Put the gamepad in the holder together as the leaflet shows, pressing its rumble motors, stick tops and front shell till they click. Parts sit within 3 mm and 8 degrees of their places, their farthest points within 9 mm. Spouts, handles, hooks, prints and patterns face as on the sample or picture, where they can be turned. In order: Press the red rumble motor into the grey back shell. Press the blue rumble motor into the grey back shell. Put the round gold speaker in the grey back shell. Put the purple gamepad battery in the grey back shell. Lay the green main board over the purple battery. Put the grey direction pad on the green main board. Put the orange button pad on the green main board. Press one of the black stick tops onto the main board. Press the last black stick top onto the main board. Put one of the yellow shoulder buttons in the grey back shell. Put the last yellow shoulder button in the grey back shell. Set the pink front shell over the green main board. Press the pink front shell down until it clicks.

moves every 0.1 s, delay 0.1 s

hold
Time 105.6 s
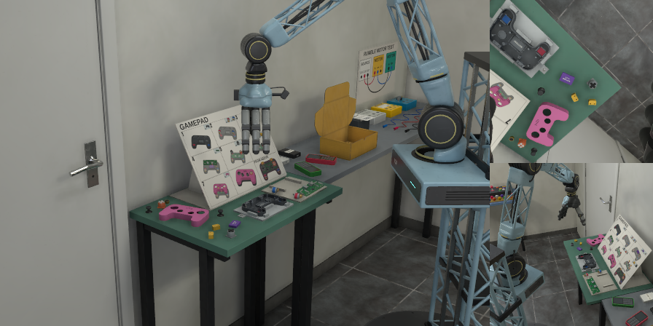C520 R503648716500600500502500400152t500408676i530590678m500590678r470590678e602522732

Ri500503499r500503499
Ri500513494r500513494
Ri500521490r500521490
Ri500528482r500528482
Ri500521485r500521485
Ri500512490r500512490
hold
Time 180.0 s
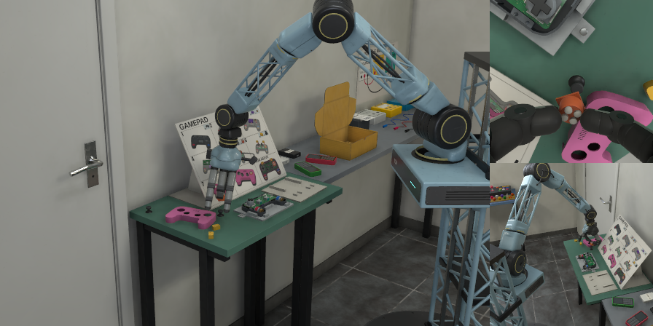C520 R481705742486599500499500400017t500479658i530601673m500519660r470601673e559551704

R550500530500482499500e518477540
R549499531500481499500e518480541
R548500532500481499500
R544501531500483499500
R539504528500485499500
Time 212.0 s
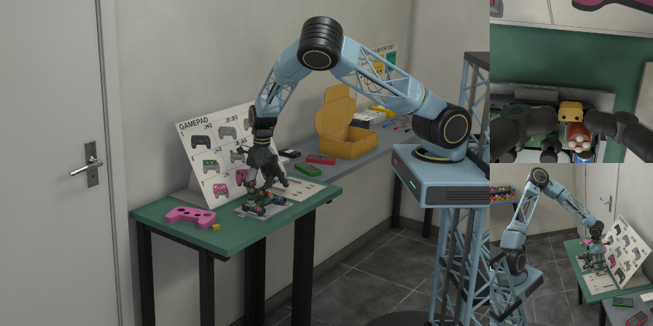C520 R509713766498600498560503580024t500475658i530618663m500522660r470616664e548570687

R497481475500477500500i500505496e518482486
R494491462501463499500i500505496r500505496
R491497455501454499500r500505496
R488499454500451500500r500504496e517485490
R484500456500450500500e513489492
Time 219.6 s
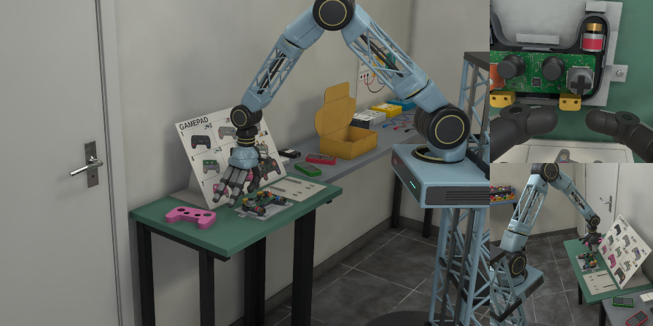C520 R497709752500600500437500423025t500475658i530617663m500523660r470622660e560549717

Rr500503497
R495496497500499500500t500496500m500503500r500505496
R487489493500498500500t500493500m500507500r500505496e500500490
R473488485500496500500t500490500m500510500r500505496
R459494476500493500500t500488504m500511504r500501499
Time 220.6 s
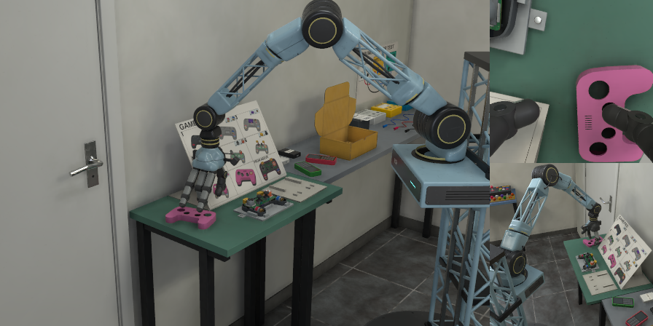C520 R462705734500600500454500411070t500452674i530617663m500546676r470624657e548564707

R470511492500494501500
R484512497500496501500
hold
Rt500500499
hold
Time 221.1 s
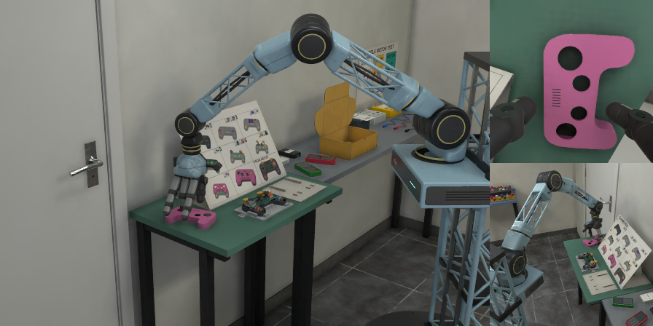C520 R453709731500600500461500408073t500451676i530617663m500547678r470624657e543571707

Rt500499500
R500503500
R500509500
R500514501
R500516501499500501500
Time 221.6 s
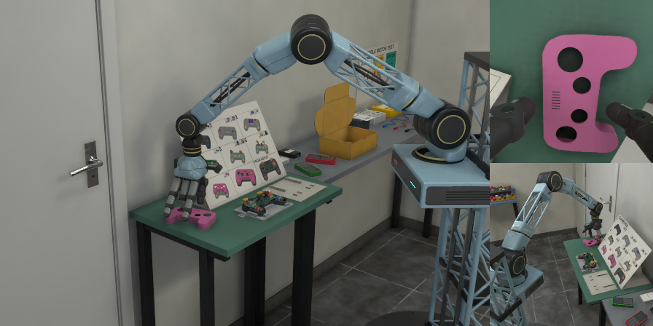C520 R453711731500600500461500408073t500450676i530617663m500547678r470624657e542571708

R500513500
R501510500
R500507500
R500503500
hold
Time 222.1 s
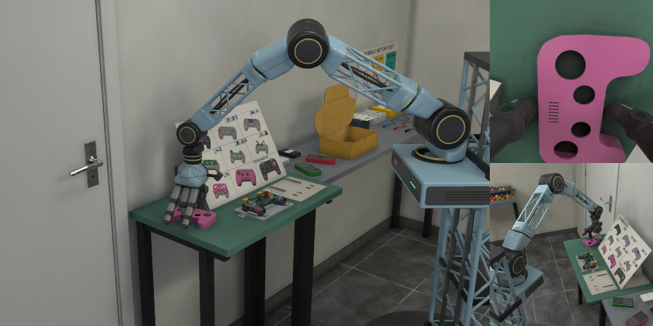C520 R453717732499600500461499408073t500450676i530617663m500547678r470624657e540575709

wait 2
R500501500t500503497i500507494m500497497
R500502500t500506493m500494493
Rt500506493m500495493
Rt500505493m500496493
Ri500502498m500500501
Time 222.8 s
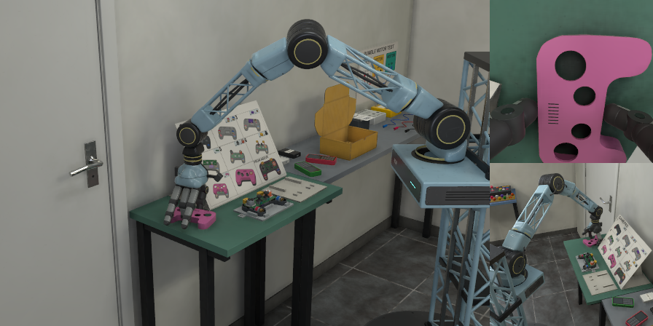C520 R453718731499600500461499408063t500455671i530623659m500542672r470624657e540575709

Rt500502501i500499500m500495501r500498502
Rt500503502i500495504m500492501r500493506
Rt500502503i500492507m500490499
Rt500505500i500493506m500492498r500492507
Ri500494504r500492506
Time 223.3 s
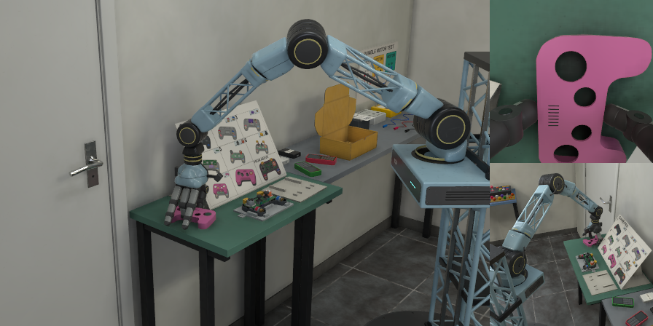C520 R453718731499600500461499408061t500456670i530615665m500540672r470619662e540575709

R500498500i500495504r500492506
R500487500i500497502m500494498r500492506
R502474501500499500500r500492505
R512463505499493500500e517473503
R523462509498484500500i500498501r500498501
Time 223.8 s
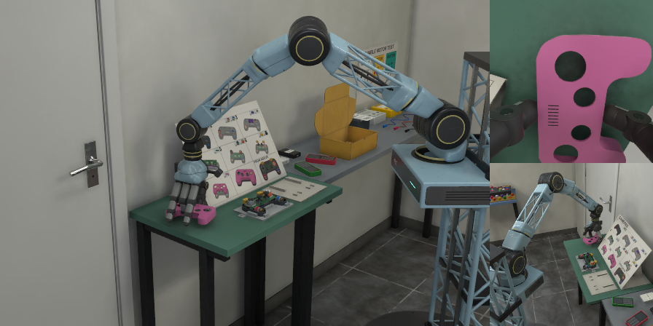C520 R454710732499600499463499407060t500456670i530608670m500540671r470607671e544568710

R536475515497475500500r500497502
R546492520496468500500i500497502r500496502
R551500523495465500500i500496502r500496502
R553500524494464499500
R553499526494463498500i500498501r500497501e520482540
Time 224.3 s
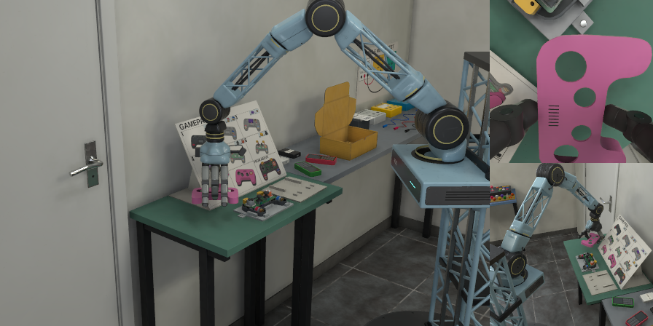C520 R477702741500600492516493402060t500457670i530604672m500540671r470602674e558551729

R553500527495463497500i500497501
R550501525496466496500i500497502r500496502
R545502524496469496500r500496502
R533508518497477497500i500496502
R519515511499487498500i500499500e500506521
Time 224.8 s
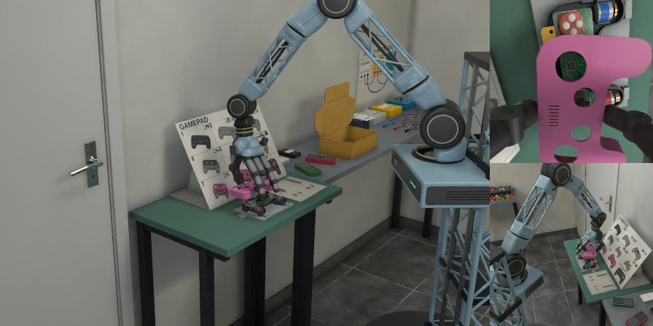C520 R504702754511599488571484432060t500457670i530601674m500540671r470597676e567545745

R508514504500494498500e496508516
R503507502i500499500r500499500e497504507
Re499501501
Ri500497501r500499500
Ri500497501
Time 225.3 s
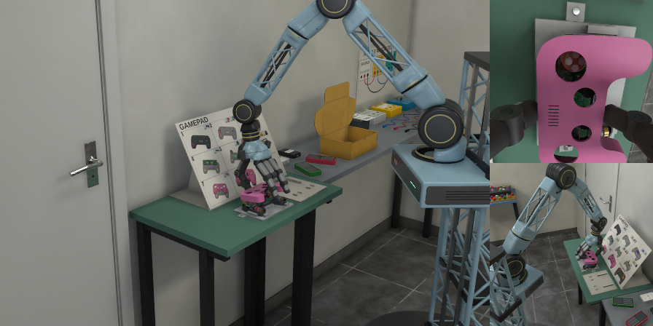C520 R507707756514598489576482438060t500457670i530598675m500540671r470595676e566547749

R499502500
R499505500500501501500e499502505
R500506500e501502508
R502504500e501502508
R502503498e501500505
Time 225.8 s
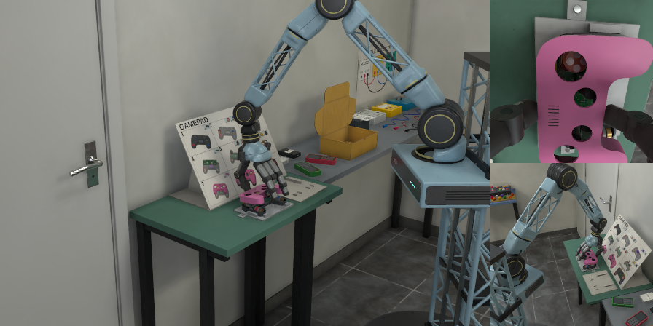C520 R507709756513598489576483437061t500457670i530595676m500541671r470594676e566548752

R503501497
R504500498
R504500498
R502500498501500501500
R501501499502500502500
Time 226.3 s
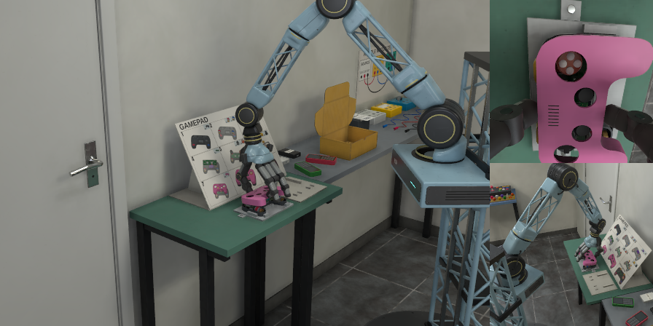C520 R509710755513599489576483437061t500457670i530595676m500541671r470594676e567547751

R501502499503500504500
R501503500505500506500
R500504500505500506500
R501504499504500505500
R500504500503500503500
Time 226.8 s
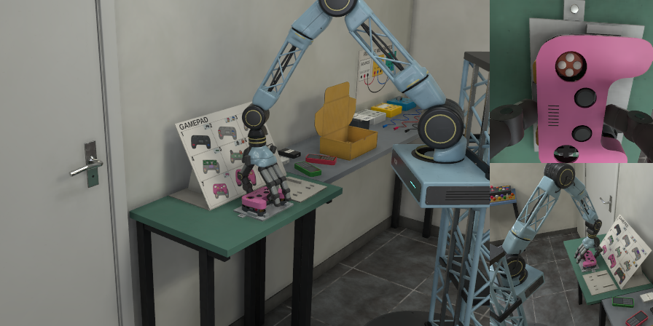C520 R509711755505600495577493436061t500457670i530595676m500541671r470594676e568545748

R500504500
hold
R500501500
hold
hold
